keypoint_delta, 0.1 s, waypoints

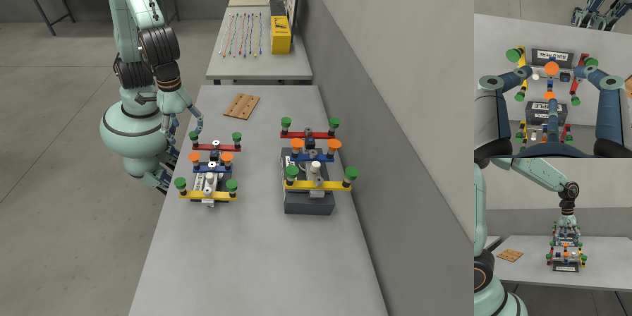R -183 473 566, 0 100 0, 46 0 89, 75, tips 0 -46 147, 39 23 147, -39 23 147. Base. Camera 723, -2 73 69, 100 3 0

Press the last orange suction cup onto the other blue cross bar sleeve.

done
